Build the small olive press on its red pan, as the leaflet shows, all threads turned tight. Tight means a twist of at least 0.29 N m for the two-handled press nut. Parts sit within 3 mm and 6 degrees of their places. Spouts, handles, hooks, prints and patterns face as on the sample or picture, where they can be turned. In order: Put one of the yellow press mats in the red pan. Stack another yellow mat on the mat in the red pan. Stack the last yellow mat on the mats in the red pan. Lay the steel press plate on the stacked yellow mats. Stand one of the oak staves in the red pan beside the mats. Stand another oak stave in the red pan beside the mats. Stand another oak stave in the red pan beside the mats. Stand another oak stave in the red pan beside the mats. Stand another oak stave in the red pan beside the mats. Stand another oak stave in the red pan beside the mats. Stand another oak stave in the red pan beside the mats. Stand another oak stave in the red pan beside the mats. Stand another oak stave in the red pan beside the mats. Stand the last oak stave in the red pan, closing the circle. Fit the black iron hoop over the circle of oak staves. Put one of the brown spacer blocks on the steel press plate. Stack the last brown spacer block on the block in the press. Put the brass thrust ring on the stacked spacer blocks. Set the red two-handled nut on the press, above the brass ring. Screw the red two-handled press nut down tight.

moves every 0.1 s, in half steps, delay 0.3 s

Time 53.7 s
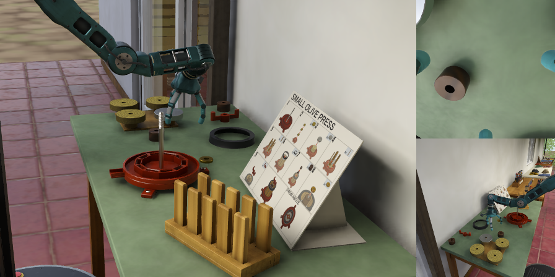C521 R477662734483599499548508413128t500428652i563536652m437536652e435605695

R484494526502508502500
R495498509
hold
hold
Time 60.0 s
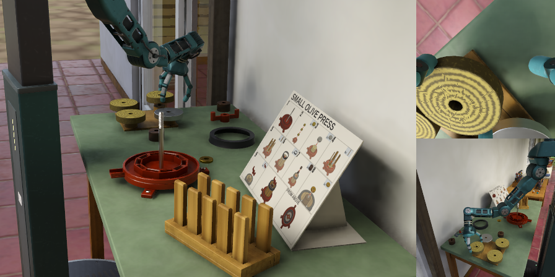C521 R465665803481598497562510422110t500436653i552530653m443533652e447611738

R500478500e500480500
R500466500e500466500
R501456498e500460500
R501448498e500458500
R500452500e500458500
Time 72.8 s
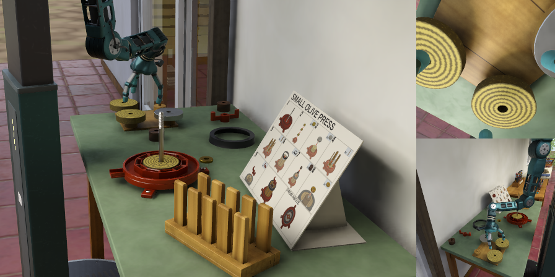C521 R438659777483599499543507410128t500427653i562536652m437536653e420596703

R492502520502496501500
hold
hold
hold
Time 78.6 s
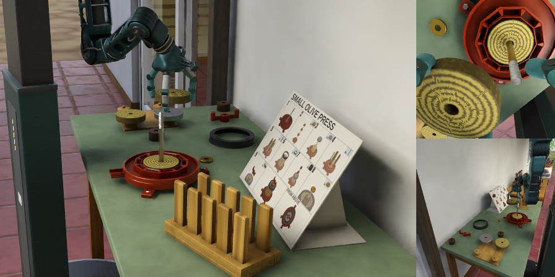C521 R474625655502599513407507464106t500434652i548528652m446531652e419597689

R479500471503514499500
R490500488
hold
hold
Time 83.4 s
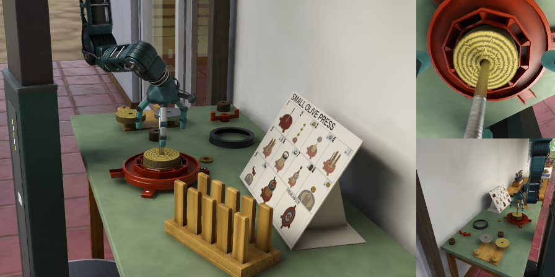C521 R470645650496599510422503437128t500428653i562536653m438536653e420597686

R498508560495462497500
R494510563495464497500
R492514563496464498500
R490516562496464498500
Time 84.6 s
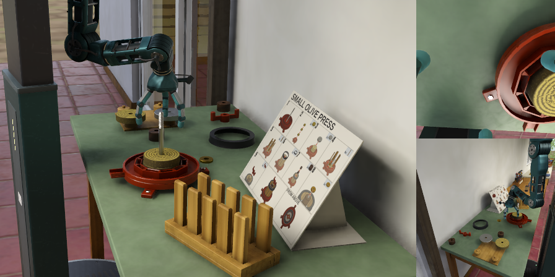C521 R466651689498600495496495400128t500428653i562536653m438536653e405596698

R478508554502464501500
R477508551501462503500
R477508551501462503500
R477506553500464500500
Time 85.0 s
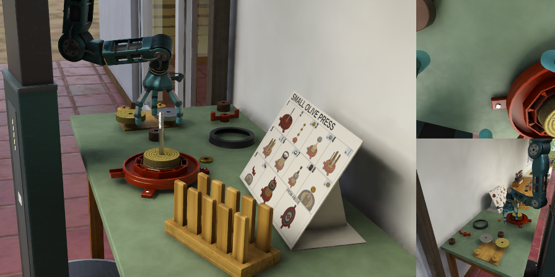C521 R461654701499600493525494403128t500428653i562536653m438536653e401596696

R473506551500464500500
R472506549502462501500
R472504549502462501500
R471504550500464500500
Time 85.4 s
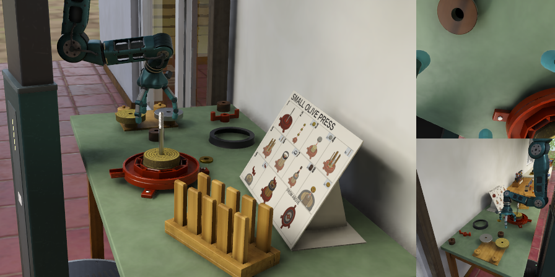C521 R457655711500600493548494413128t500428653i562536653m438536653e400596692

R469506549501464498500
R468506549501462498500
R466506548502462496500
R464506547502464496500
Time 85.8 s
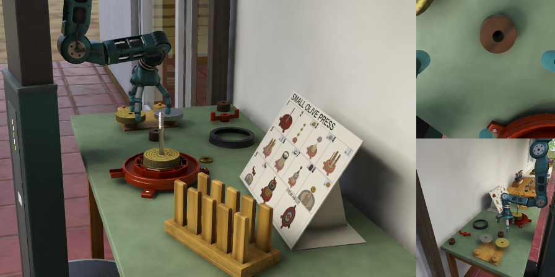C521 R450656723502600492573493432128t500428653i562536653m438536653e401596688

R463506544502464496500
R463506544502464496500
R462506543503464495500
R461506545503464495500
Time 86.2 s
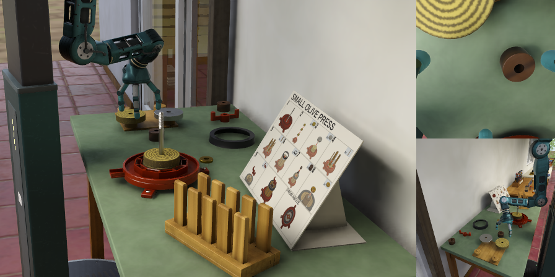C521 R443658732507600493588491453128t500428653i562536653m438536653e405596685

R461508545501462494500
R460508542501462494500
R461506540502466496500
R464506538500468496500
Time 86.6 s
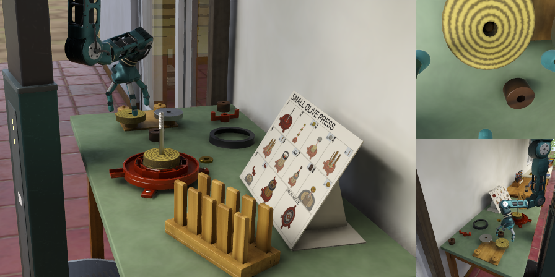C521 R434659744513599497597487482128t500428653i562536653m438536653e410597685

R473504529500476496500
R484502517501486498500
R494500508
hold
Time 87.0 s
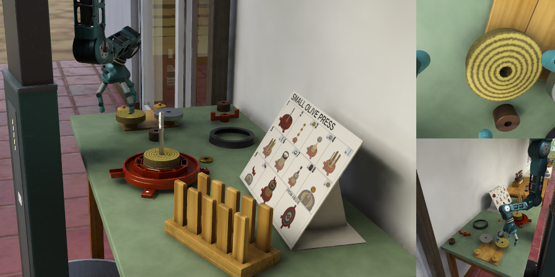C521 R425661753518598502598482509128t500428653i562536653m438536653e414597690

hold
hold
R500516500
R498534499
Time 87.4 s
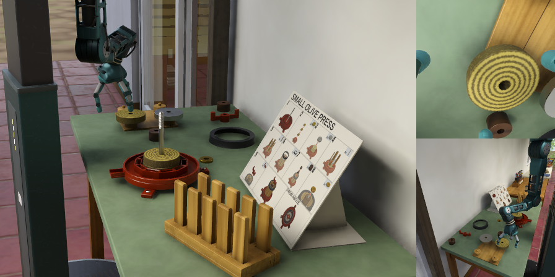C521 R423661755519598503597481515128t500428653i562536653m438536653e414597692

R498538499
R500534500500498500500
R500530500
R500526500
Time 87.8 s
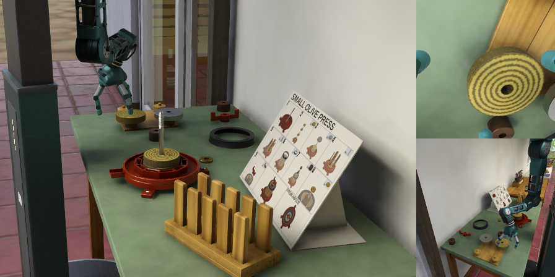C521 R423665755519598503597481515128t500428653i562536653m438536653e414597692

R500516500
hold
hold
hold
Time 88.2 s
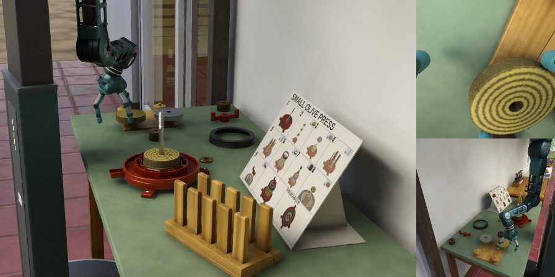C521 R423672755519598503597481516128t500428653i562536653m438536653e414597693

Rt500508501i494497501m506497501
hold
Rt500508501i494497501m506497501
Rt500507501i494497501m506497501
Rt500506501i494497501m506497501
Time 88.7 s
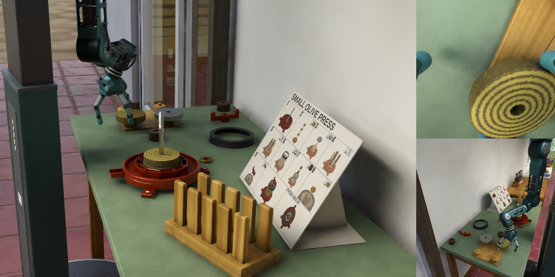C521 R423672755519598503597481516121t500432653i560535653m440535653e414597693

hold
Rt500503500
hold
hold
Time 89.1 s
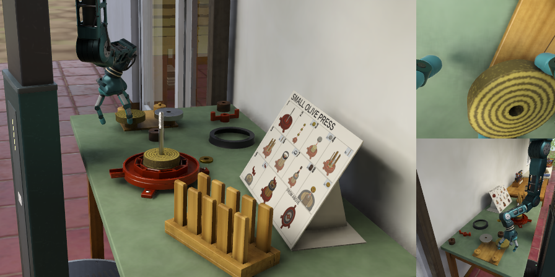C521 R423672755519598503597481516111t500440654i557533654m443533654e414597693

Rt500502499
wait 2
R500480500
R499462502499502502500
R500464500500510504500
R501474498501520507500
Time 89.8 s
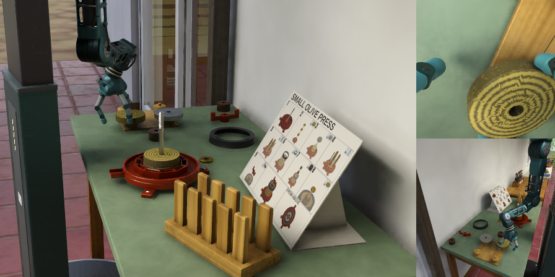C521 R423672755519598503597481516108t500444653i557533654m443533654e414597693

R506478497500528509500
R510478494500534509500
R515476488502536510500
R520476483503536508500
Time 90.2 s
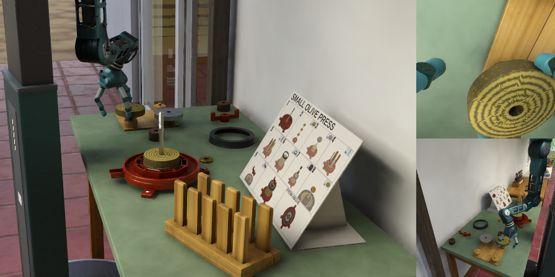C521 R423665755516599502598484508108t500444653i557533654m443533654e414597692

R527476478501536507500
R529478475499536506500
R533476472500536504500
R534476470500536504500
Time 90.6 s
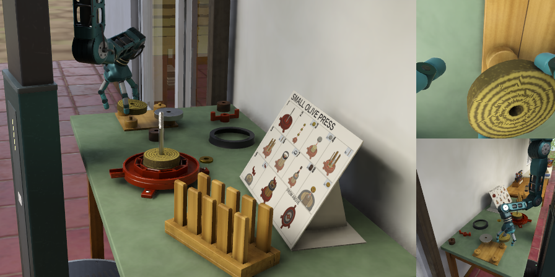C521 R426660753509600500598491485108t500444653i557533654m443533654e412597689

R537476468500536504500
R538478466499536502500
R537478463497536501500
R537476463499536502500
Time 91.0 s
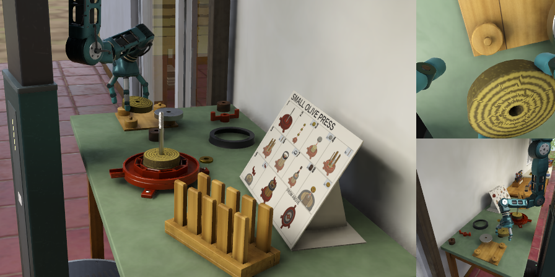C521 R433655747504600498589496455108t500444653i557533654m443533654e409597686

R538478461499536502500
R538478459497536501500
R538478459497536501500
R536478458497538501500
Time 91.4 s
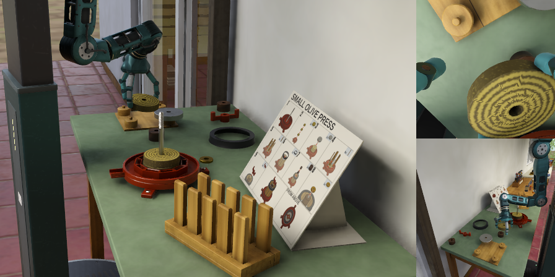C521 R441649739500600497574498432108t500444653i557533654m443533654e404596685

R535478455497538501500
R533478454497536501500
R531478453498536499500
R529478454498536499500
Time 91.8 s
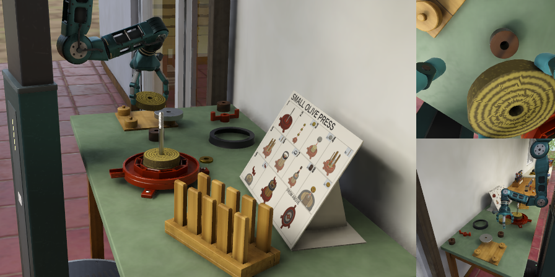C521 R449644729498600497551498414108t500444653i557533654m443533654e401596687

R527476453496536498500
R527476453496536498500
R525478452496536498500
R523478451496536498500
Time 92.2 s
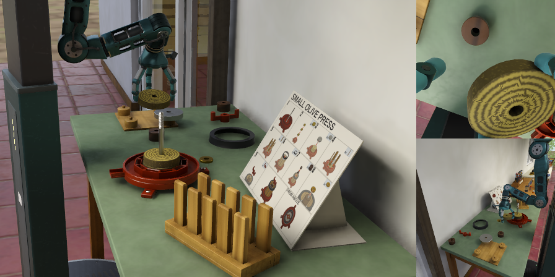C521 R456640719496600497526498403108t500444653i557533654m443533654e400596691

R521478452496536498500
R519478451496536498500
R520480449496536498500
R520480449496536500500
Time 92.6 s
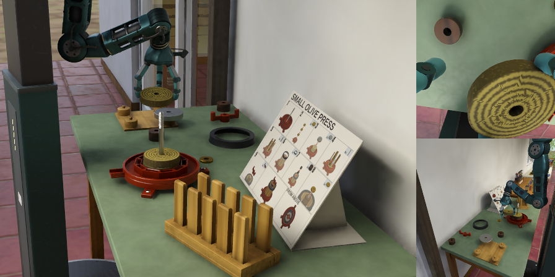C521 R462634708496600496498496400108t500444653i557533654m443533654e401596694

R518480448496538500500
R517482446496538500500
R518484444496536500500
R518486444495536502500
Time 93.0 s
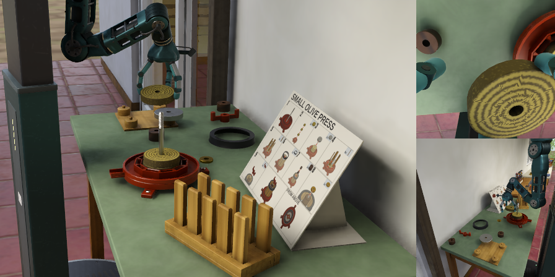C521 R466630697496600495470494405108t500444653i557533654m443533654e404596696

R517488441495536502500
R516488440495536502500
R516490439494536503500
R518492440494536503500
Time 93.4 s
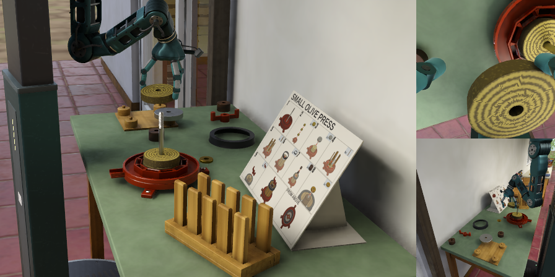C521 R470626685494600494444491417108t500444653i557533654m443533654e409597696

R517496437494536503500
R518498435495536504500
R517500437495534504500
R517502441495530504500
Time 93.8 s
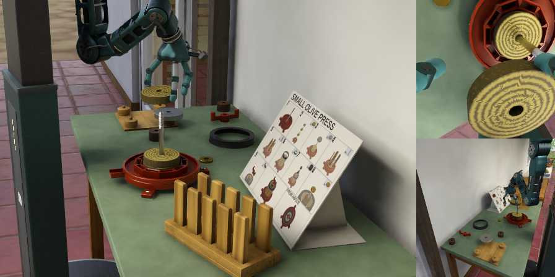C521 R474624671490599493424487436108t500444653i557533654m443533654e417597693

R513502455496522503500
R508502472498514504500
R504500488499508502500
R501500498498502499500
